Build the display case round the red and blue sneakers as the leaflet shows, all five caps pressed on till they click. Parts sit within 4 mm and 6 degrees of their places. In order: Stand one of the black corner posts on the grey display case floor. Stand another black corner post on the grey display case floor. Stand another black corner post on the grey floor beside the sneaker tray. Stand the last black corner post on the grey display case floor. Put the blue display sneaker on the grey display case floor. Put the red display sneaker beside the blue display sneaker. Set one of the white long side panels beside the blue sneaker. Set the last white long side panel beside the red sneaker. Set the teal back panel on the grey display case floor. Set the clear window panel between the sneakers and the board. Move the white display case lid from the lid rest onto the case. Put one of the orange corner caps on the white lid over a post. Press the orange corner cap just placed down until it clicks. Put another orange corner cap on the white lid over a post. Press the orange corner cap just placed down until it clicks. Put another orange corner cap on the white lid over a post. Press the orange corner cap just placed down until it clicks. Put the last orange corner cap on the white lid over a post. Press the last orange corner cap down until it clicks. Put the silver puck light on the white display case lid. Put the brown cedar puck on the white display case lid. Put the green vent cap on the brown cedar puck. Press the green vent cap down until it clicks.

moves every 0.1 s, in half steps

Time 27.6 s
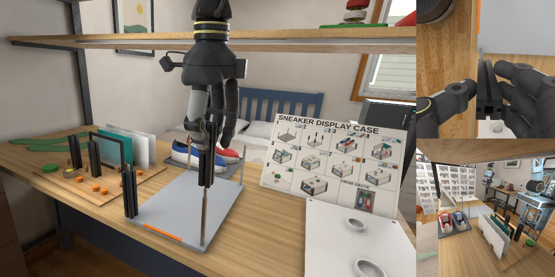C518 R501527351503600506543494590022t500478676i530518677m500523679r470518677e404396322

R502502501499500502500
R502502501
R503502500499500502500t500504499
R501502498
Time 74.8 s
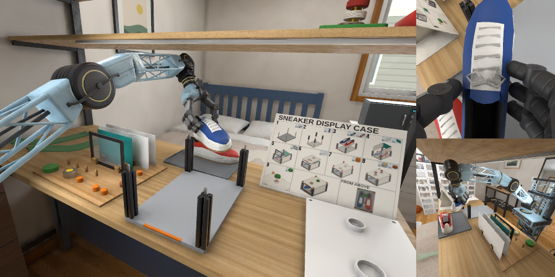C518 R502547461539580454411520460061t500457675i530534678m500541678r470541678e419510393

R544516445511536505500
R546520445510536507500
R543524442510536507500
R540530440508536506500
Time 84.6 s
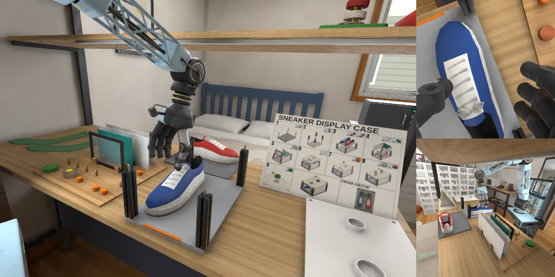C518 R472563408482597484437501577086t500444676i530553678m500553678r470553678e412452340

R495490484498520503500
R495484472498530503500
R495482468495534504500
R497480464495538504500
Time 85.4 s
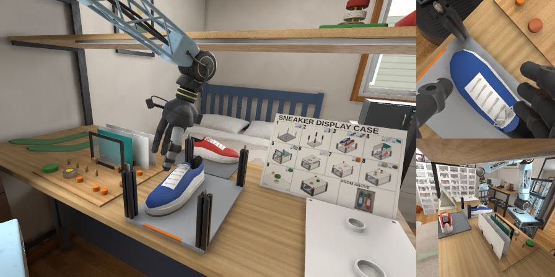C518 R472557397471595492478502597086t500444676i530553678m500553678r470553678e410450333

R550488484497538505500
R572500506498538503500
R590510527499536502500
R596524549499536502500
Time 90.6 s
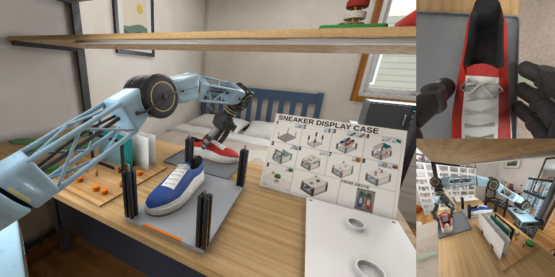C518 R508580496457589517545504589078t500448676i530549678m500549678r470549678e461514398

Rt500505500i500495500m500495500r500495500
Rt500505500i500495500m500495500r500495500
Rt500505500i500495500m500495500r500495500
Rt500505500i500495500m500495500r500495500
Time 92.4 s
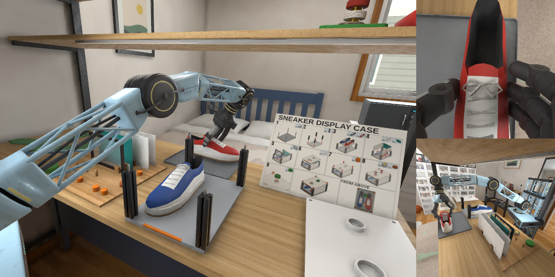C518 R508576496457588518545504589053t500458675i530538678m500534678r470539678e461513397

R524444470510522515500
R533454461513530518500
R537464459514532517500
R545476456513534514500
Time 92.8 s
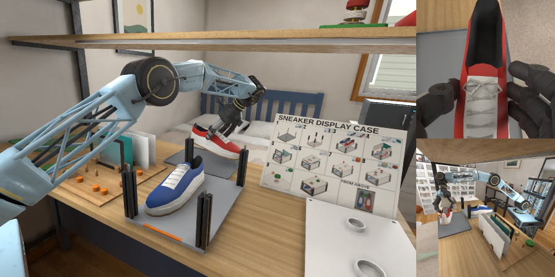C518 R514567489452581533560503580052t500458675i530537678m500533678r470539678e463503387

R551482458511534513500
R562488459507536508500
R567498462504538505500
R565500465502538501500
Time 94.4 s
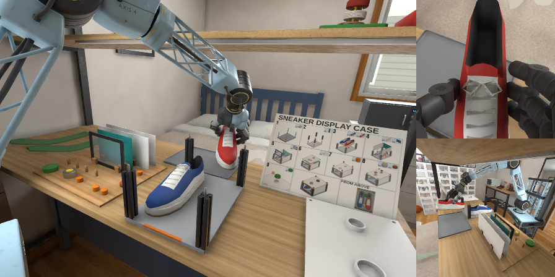C518 R526556462507574567599503486052t500458675i530537678m500533678r470539678e432462356

R478432412499522502500
R479440403499514502500
R476450399499508502500
R474462394500504500500
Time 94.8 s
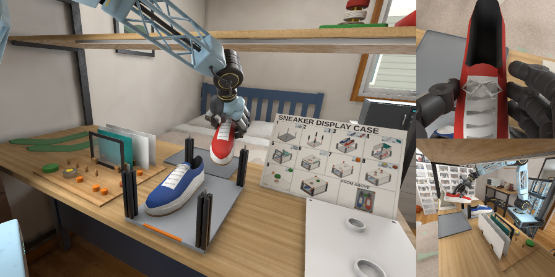C518 R521544444515574566597504474052t500458675i530537678m500533678r470539678e419453340

R472472390502504501500
R467484390
R467496392497502501500
R467514395492504502500
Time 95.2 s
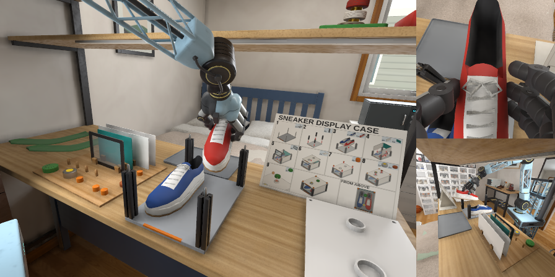C518 R515541422517573566596504472052t500458675i530537678m500533678r470539678e408448324

R469530400488506505500
R474554412483508506500
R480574425477510508500
R485590441474512510500
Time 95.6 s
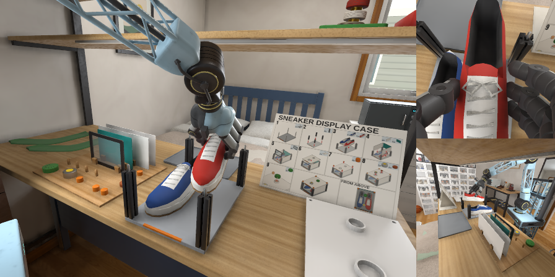C518 R509551403518580557594504465052t500458675i530537678m500533678r470539678e403447317

R490594456474512510500
R497584473480508507500
R500566488488506505500
R500548496
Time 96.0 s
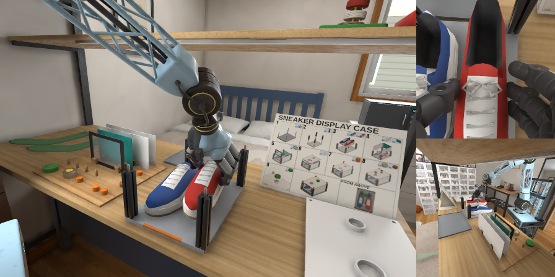C518 R508568397517588545591504458052t500458675i530537678m500533678r470539678e407448322

R498534499497500501500
R499516497
R500504500
R500498500
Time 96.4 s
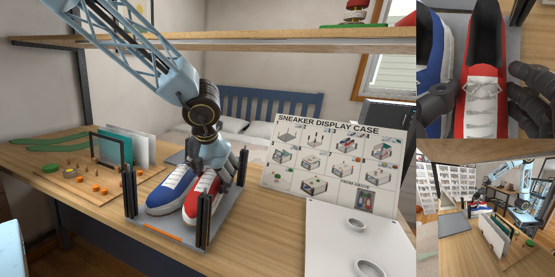C518 R507573396516588544591504458052t500458675i530537678m500533678r470539678e409448324

hold
hold
R499508502
R496520503499502497500
R497524501
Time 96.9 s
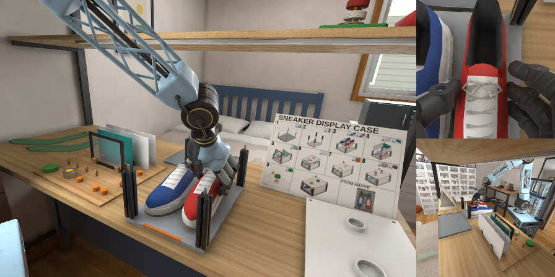C518 R507575397517588544591504458052t500458675i530537678m500533678r470539678e410448325

R498518499
R501508498
hold
hold
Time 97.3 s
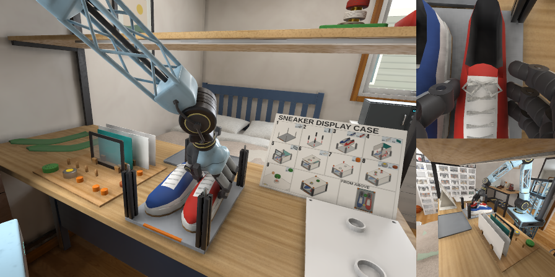C518 R507577397518588544590503458052t500458675i530537678m500533678r470539678e410449326

hold
R500500500t500516497i500491498m500490498r500492499
Rt500506499i500497499m500497499r500497499
Rt500499500i500501500m500501500r500501500
hold
Rt500499500
Ri500501500m500501500r500501500
R500498500t500499500i500502500m500502500r500502500
R500484500t500499500
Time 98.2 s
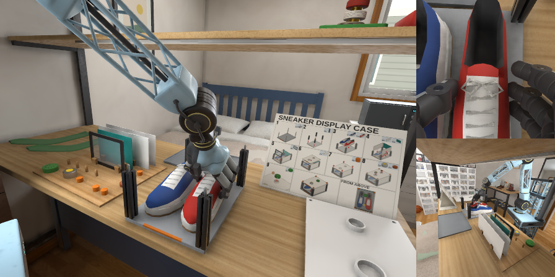C518 R507577397518588544591503458060t500454676i530541678m500537678r470543678e410449326

R500464500
R500446500
R498442499t500501500i500501500m500501500r500499500
R500452500m500505500
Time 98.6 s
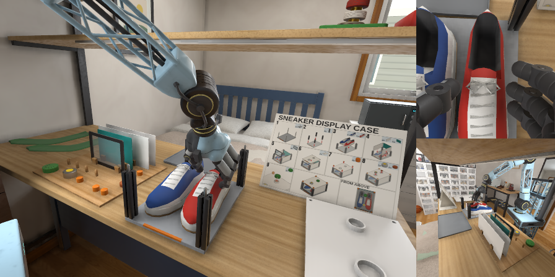C518 R507568397518588544590503457060t500454676i530542678m500538678r470543678e406448321

R500466500
R500484500
hold
hold
hold
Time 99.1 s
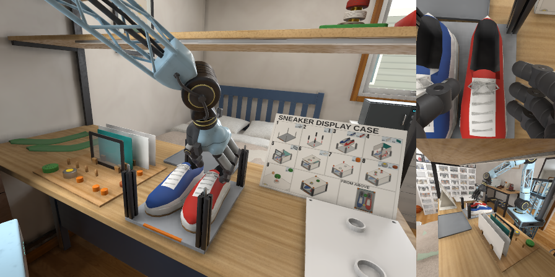C518 R507564397518588544590503457064t500455676i530542678m500542678r470542678e405447319

R500488500
R500476500
R500472500
R500478500
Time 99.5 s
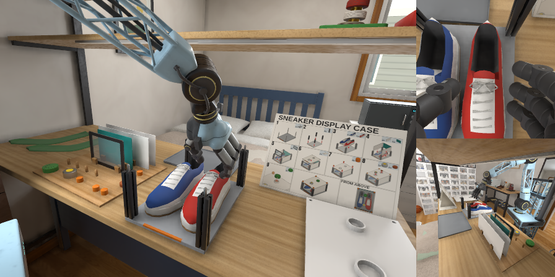C518 R507560397518588544590503457064t500455676i530542678m500542678r470542678e403447318

hold
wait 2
R500500500
hold
Rt500498501i500505501m500503501r500505501
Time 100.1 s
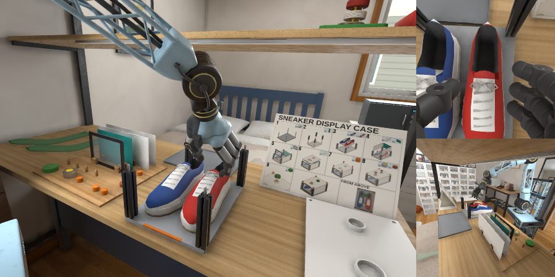C518 R507559397518588544590503457064t500455676i530542678m500542678r470542678e403447317

Rt500486504i500519502m500514503r500522502
Rt500469504i500554496m500531503r500547499
Rt500459500i500561490m500539500r500566486
Ri500559478m500534497r500559479
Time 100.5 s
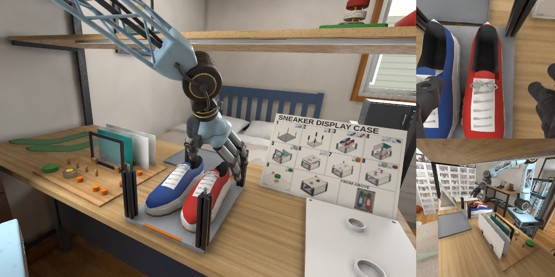C518 R507559397518588544590503457117t500430680i530589678m500570682r470586678e403447317

Rt500481497i500529485m500521496r500530486
Rt500489497i500516489r500516489
Rt500492498i500509492r500506495
Rt500496499r500509492
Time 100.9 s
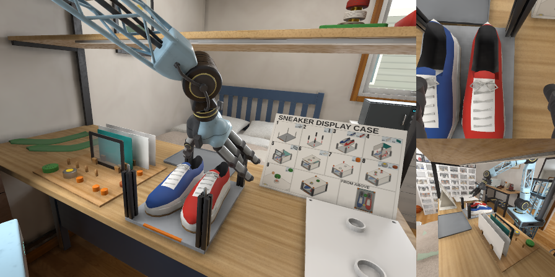C518 R507559397518588544590503457152t500409677i530622660m500590678r470619662e403447317

Rt500498499r500505496 B496500503
Ri500505496r500502498 B483500512
Ri500505496 B468499524
R496496500r500501499 B457499533
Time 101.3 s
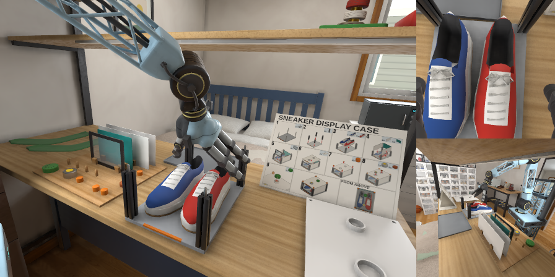C518 R496559396516588545592503462152t500407676i530623658m500591678r470622659e398447314

R497498501r500503497 B457499533
B466499526
B482500514
R504502501
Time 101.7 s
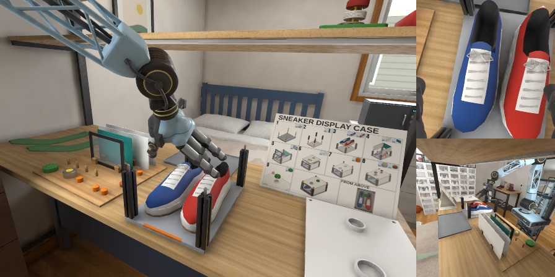C518 R482558395514588546594503467152t500407676i530625657m500591678r470622659e387447305

R504502501
hold
hold
hold
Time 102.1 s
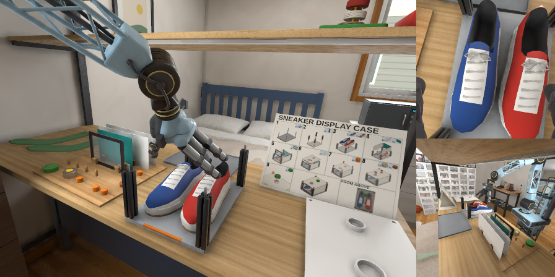C518 R483559395513588545594503467152t500407676i530625657m500591678r470622659e387447306

R494506523494492501500t500502500m500498500r500502498
R485510546487486501500t500505500m500495500
R474514568480478501500t500508500m500492500
R463510567478474499500t500510500m500490500r500503497
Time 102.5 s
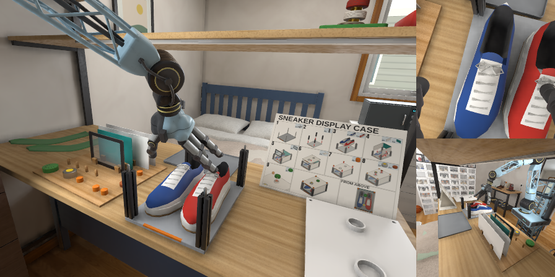C518 R479561404508592538597501477147t500414676i530625657m500584678r470621660e390448312

R452506564477470498500t500511500m500490500
R443504557473470496500t500510500m500489500
R434498549473472496500t500508500m500489500
R430494541473472496500t500506500m500489500
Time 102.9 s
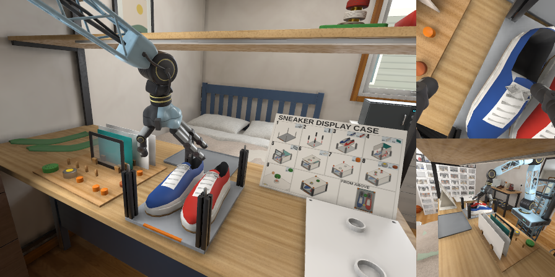C518 R467561415504598522600496498122t500425677i530625657m500570678r470621660e392449321

R424490532475472494500t500505500m500489500
R419490529473470493500t500506499m500489500
R415486524474470492500t500507499m500489500
R415484521474472492500t500508499m500489500
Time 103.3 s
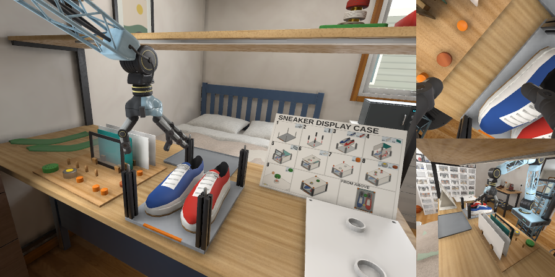C518 R451559421507600505598492519102t500432676i530625657m500557678r470621660e389450325

R413480520475472490500t500509500m500488500
R411480518474472489500t500509500m500488500
R412482521475472487500t500509500m500488500
R415482523478472487500t500509500m500489500e494506523
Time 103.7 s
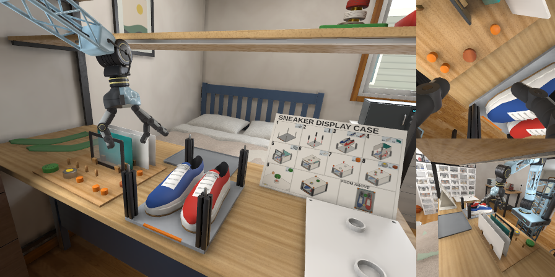C518 R435555424514599491592490537082t500440676i530625657m500545678r470621660e385450328

R417482527478470487500t500509500m500488500e500508527
R422482531478470487500t500509500m500488500e504510537
R426486539479470485500t500510500m500488500e501514547
R435490547480470483500t500511500m500488500e506518558
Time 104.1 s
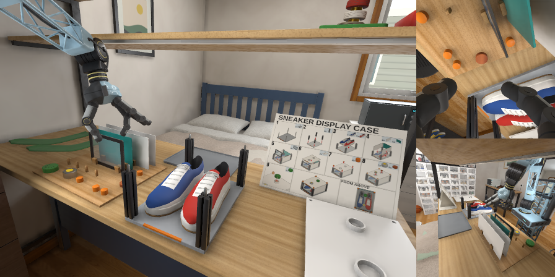C518 R418551432529593480579488560055t500451676i530625657m500529678r470621660e385452334

R446494560480470483500t500512500m500488500e507526571
R455498571482470485500t500512500m500493500e510532583
R466502586483470483500t500512500m500494500e513542592
R480506598484470484500t500512500m500496500e518550600
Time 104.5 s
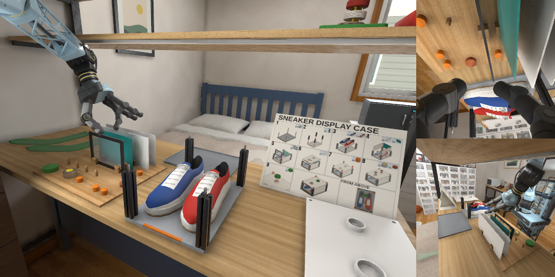C518 R410550447545586476564488576032t500464676i530625657m500520678r470621660e388458350

R493514610486470485500t500512500e517558605
R507518612490472486500t500513500e518564603
R516520609492476487500t500506500m500498500e519566594
R522520601495480489500t500506497i500498501m500488495r500502498e522566584
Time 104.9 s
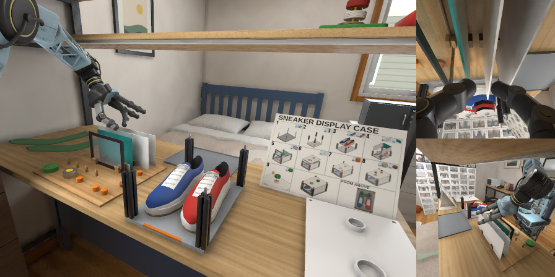C518 R412553470556580479548490587018t500476676i530625657m500517678r470621660e392471371

R522516579496484492500t500502500i500500499m500499500r500504496e516552565
R518512554499488494500t500504500i500501499m500502500r500504496e506536541
R510506527m500506502
R504502508501498498500t500501500m500499500
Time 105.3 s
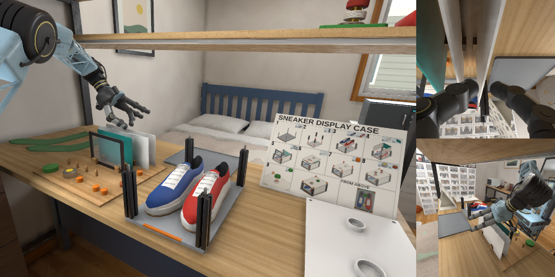C518 R415555480560578481542490590014t500479676i530625656m500516678r470620661e394480381

Rt500507497i500494505m500486495r500502498
R500500500t500501500i500499501m500501500r500505496
Rt500501501r500503497
R502502501496500502500
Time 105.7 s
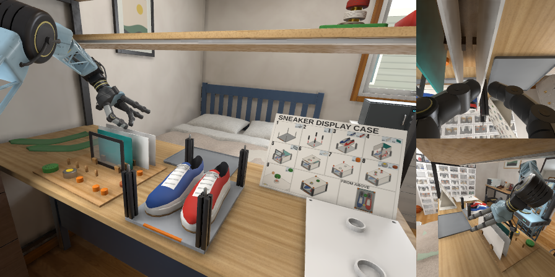C518 R415555480560578481542490590010t500481675i530624657m500515677r470620661e393480381

R503504502489500505500i500501499r500505496
R505512503483498510500r500505496
R505520506476498513500
R504520505475500514500r500503497
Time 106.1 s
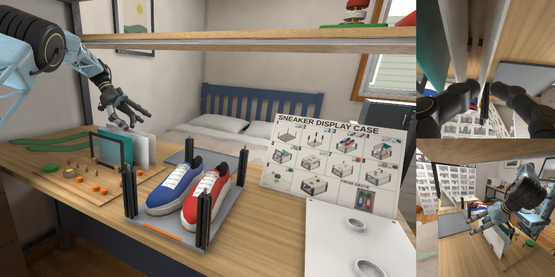C518 R416558480554579471541505591012t500481676i530624657m500517678r470623658e395484386

R504522505476502513500
R502522501484500509500r500501499
R500522500490500503500
R498518499
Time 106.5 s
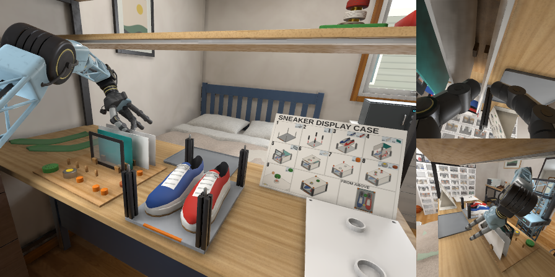C518 R415562480550578463541516590012t500481676i530625657m500517678r470625657e396492392

hold
hold
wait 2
Rt500502500m500499501
Rt500506500m500496501
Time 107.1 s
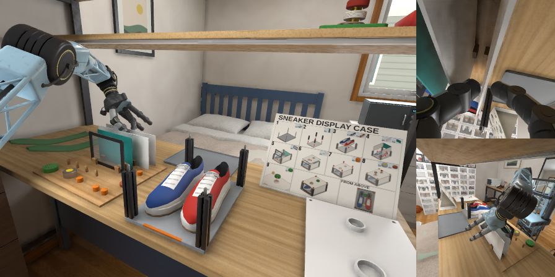C518 R415563480550578463541516590012t500482676i530625657m500517678r470625657e396492392

hold
Rt500506500m500494500
Rt500506500m500494500
Rt500505500m500494500
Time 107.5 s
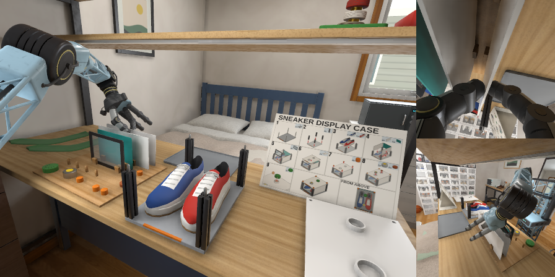C518 R415563480550578463541516590001t500488676i530625657m500511679r470625657e396492392

Rt500510495i500497503m500484492r500497503
Rt500520489i500493506m500469481r500493506
R500500500503500500500t500528482i500493506m500458470r500493506
R500494497508500496500t500527484i500492506m500459472r500492506
